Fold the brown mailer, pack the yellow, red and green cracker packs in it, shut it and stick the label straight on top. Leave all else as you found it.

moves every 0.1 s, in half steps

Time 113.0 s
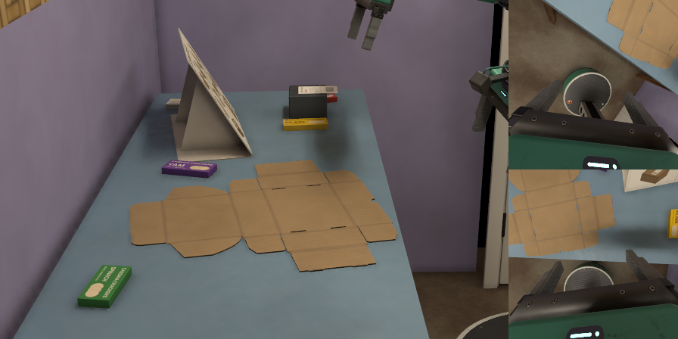C521 R554604707470595495484500599110e578567801 L596624576484594530473467590110e680615524

L463490551507504505500e442512505
L464486552505504506500e440506506
L465484554504504507500e437502506
L467482553503506505500e437496506
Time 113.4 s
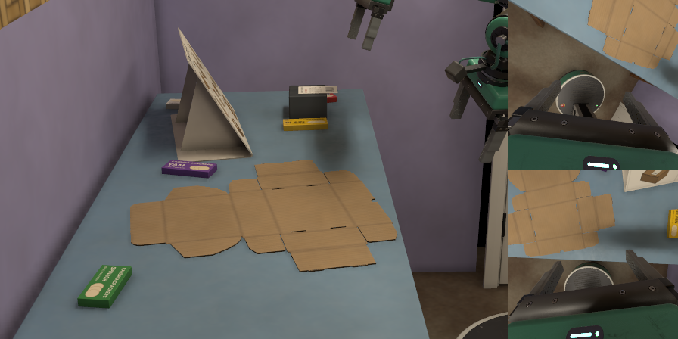C521 R554605707470595495484500599110e578567801 L588622587482593533477463590110e667616525

L470482554502506504500e436490506
L470480554500506504500e436484506
L471480553498506505500e436482506
L475480551497506506500e438476507
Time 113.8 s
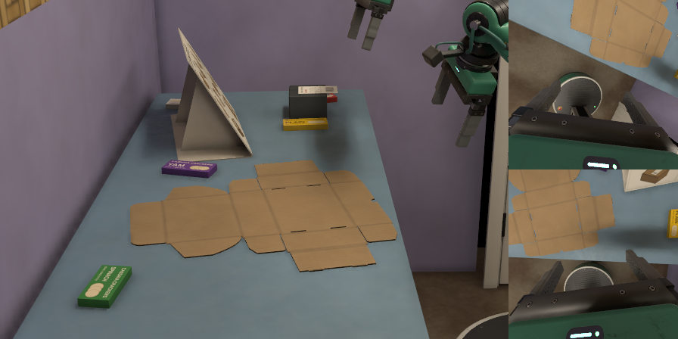C521 R554605707470595495484500599110e578567801 L581618598481592533482463591110e654613526

L477478550496506505500e440470506
L479478547496506505500e442466510
L480478544496504505500e446466510
L484480542493504504500e448462509
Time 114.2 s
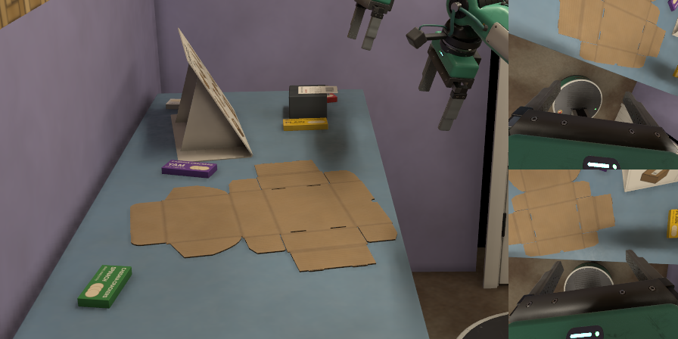C521 R554604707470595495484500599110e578567801 L576614607479593531486466593110e642606528

L485480540491504505500e452454507
L487482536491504505500e455450510
L489482531491502505500e462450509
L492484527488502504500e465450507
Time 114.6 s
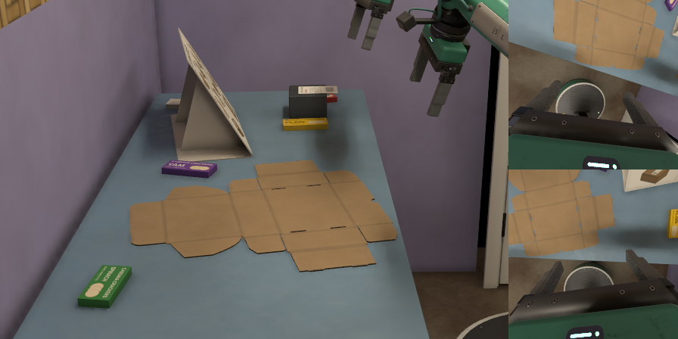C521 R554604707470595495484500599110e578567801 L573611615477594524489473596110e633596530

L491486523488502504500e467450510
L492486520488500504500e470452511
L495488516488498504500e474450511
Re498502496 L497490511488498504500e480450508
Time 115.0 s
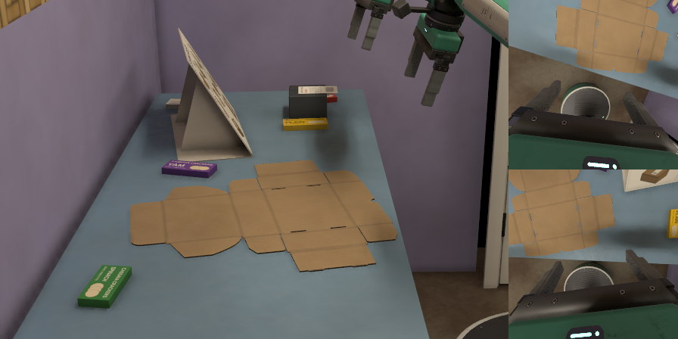C521 R554604707470595495484500599110e578567801 L571608618475596516490481598110e627585532

L497490506488498504500e483452507
L496490505488498504500e485456510
L497490504490498503500e488454511
L498492501489498501500e489456510
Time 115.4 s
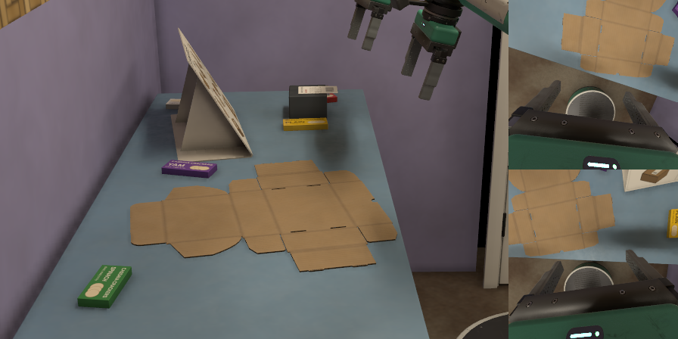C521 R554605707470595495484500599110e578567801 L570607619473596508489489599110e624575533

L497492499490496503500e493458508
L499494498490496503500e493466508
L498494496492498502500e494470510
L498492496492498502500
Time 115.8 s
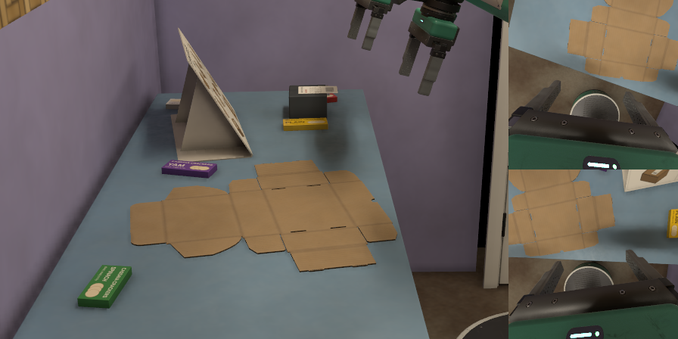C521 R554604707470595495484500599110e578567801 L569606618471596500487496599110e623567535

L500494496495496503500e497476508
L501494497495498503500e500476504
L501494497496498502500e500480504
L501496497496498502500e499488503
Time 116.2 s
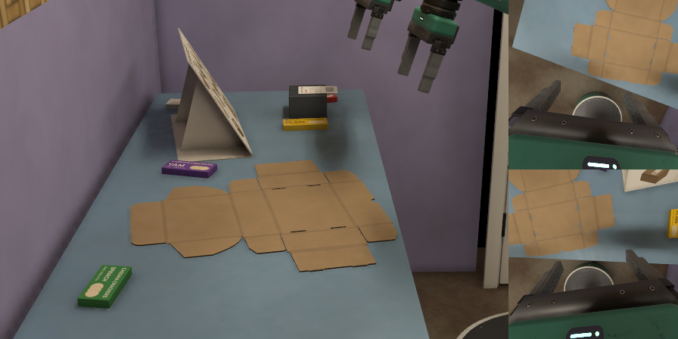C521 R554604707470595495484500599110e578567801 L568605618470595497485499599110e623562536

Le499492503
L502498499
hold
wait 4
L504498500
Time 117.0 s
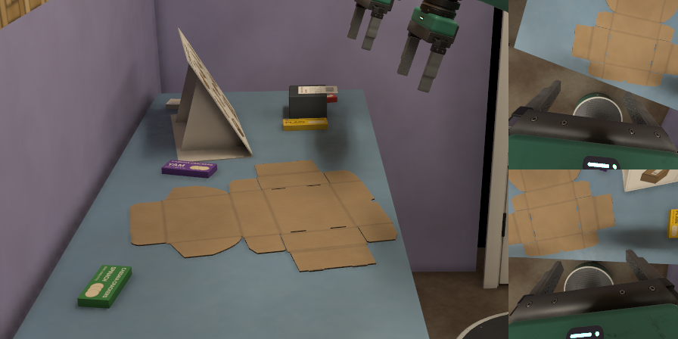C521 R554604707470595495484500599110e578567801 L568605618469595496484499599110e623561536

hold
hold
hold
R503476501502492499495 L502474499496508497495
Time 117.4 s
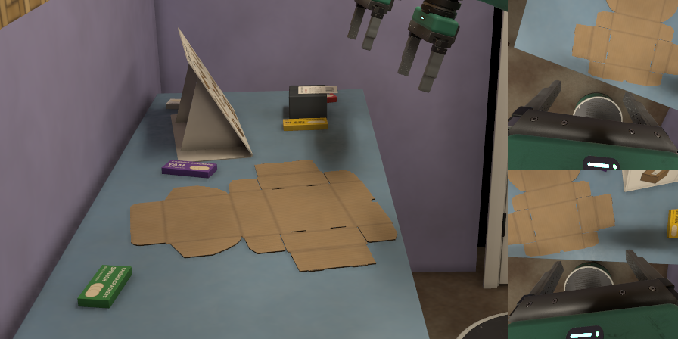C521 R554604707470595495483500599109e578567801 L569604617470595496485500599110e623561536

R499458503505480497484 L501456497493520495484
R490472507512464496500 L492472493490536494500
R481502512515454494489 L484504486488548490489
R474524516514448493500 L476526481487552489500
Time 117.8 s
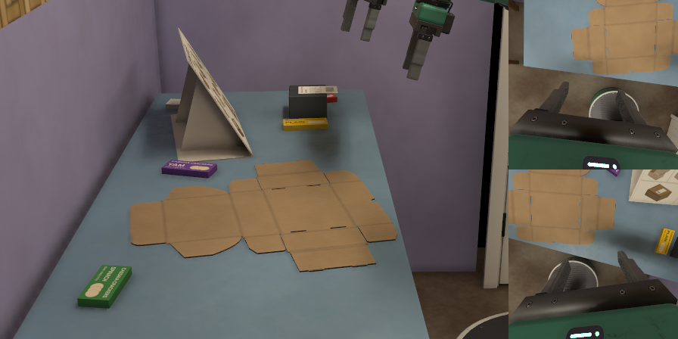C521 R551601708475597495457493590083e578566801 L566601615474597496513507599083e623560536

R473532517514446493489e504516507 L474532480487554489489e496516500
R473534518514444493500e503516505 L475534482487556489500e495518498
R475534517514444493489e499518503 L478534480490556489489e496518500
R474538516512444494500e499520503 L477536478490556489500
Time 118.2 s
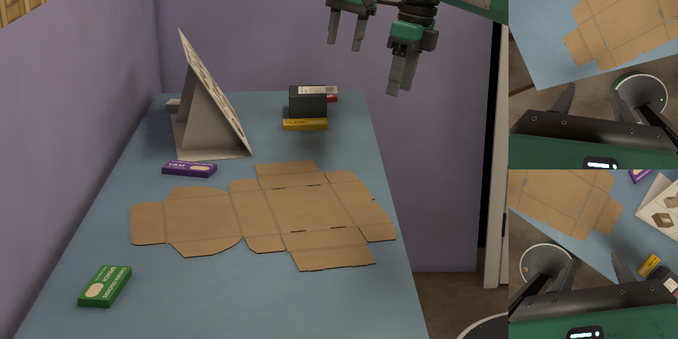C521 R545608712482598496425489565061e579570803 L560609611481598498551512585061e622564536

R476544515510446493489 L478542480492556489489
R480560513510446493500 L481560485493554490500
R485580510510446493492 L486580490494552492492
R494596505508452494500 L492596493496548493500
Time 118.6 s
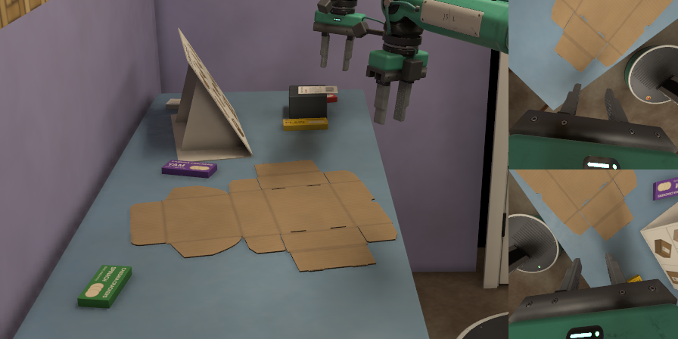C521 R541623714489599497405491530042e579576803 L556623608488599499581510558042e621570536

R499602503503458494492 L496604497496544493492e490544503
R502606499503462494500 L500608500497540495500e489540506
R502608499502462495493e496540493 L501608502499538494493
R503608501503462496500 L503608501499536494500
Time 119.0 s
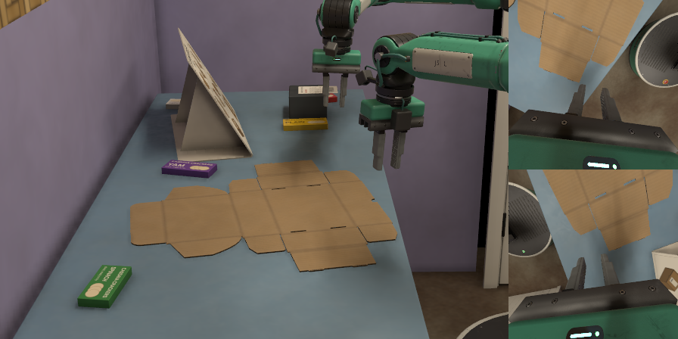C521 R540646714495600497400495502027e579585803 L556646607493600500595506532027e619579536

R501606502504462495493 L503606501499536494493
R503608501503462494500 L501608502499536494500
R502604499502464495495 L500604500499536494495
R503588501503470496500e493532481 L500586500498530496500
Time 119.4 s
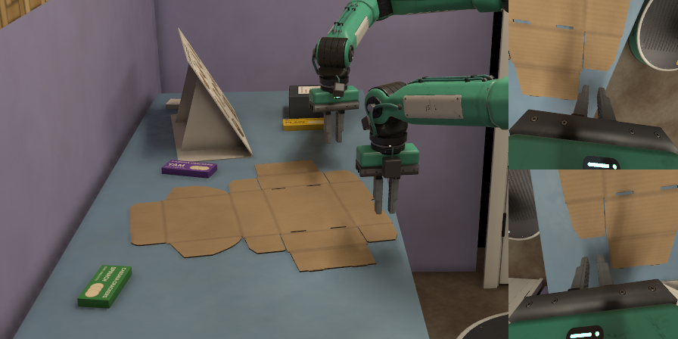C521 R541669714500600499403499475015e578595800 L556669607499600500600501506015e616590539

R503564501504478498500 L502564499499522498500
R503532501502488499500 L503534501500512500500
hold
hold
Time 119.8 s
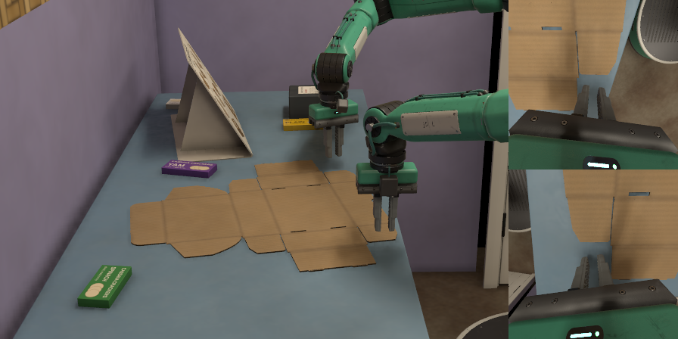C521 R541675715500600500405500468015e577598798 L556676607499600500600501498015e615593540

L502496499500500500500
hold
L500498500
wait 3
R504496500
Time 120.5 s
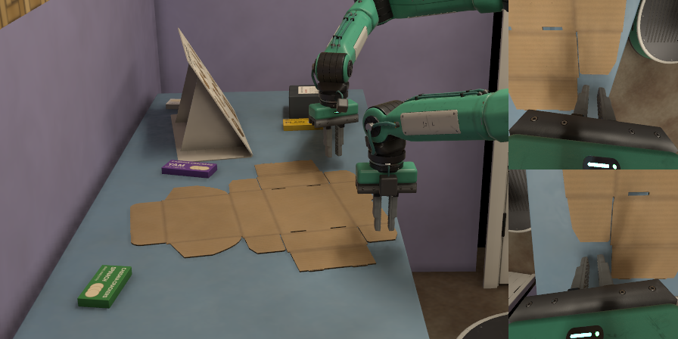C521 R541675715500600500405500468015e577597798 L556675607499600500600501498015e615593540

hold
R502498499
hold
hold
R500524500 L504518500
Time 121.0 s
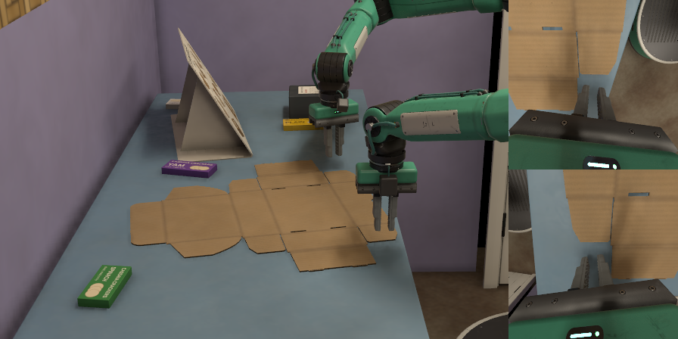C521 R541675715500600500405500468015e577597798 L556675607499600500600501498015e615593540

R500546500 L506536499e495514507
R501548502 L505542497e495516507
R500532500 L504534498e495514507
R503516501 L504526500
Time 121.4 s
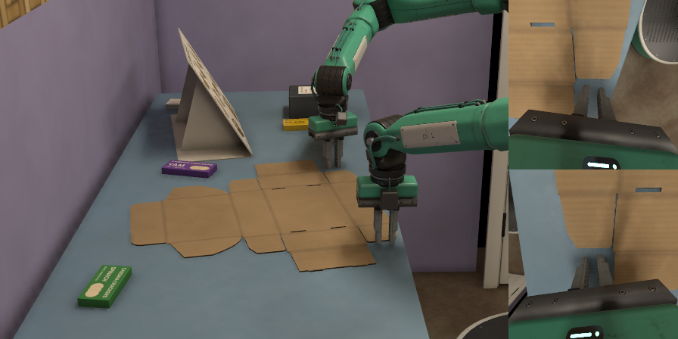C521 R540684715500600500405500468015e577601797 L557683607500600500600500498015e615596541

L503518501
L500510500
hold
hold
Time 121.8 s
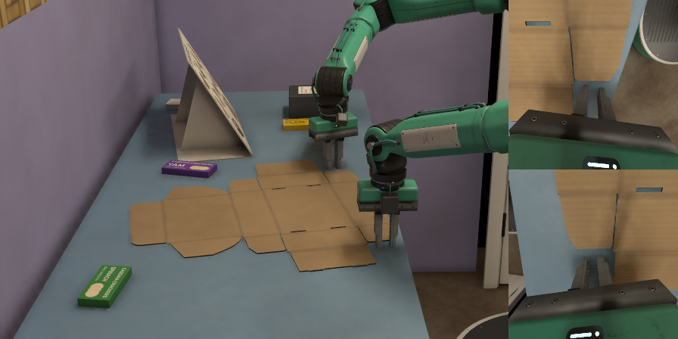C521 R540683715500600500405500468015e577601797 L557685607500600500600500498016e615597542

R505502493 L501504506
R506498486 L499502512
R506498481 L499500516
R504500487 L499502516
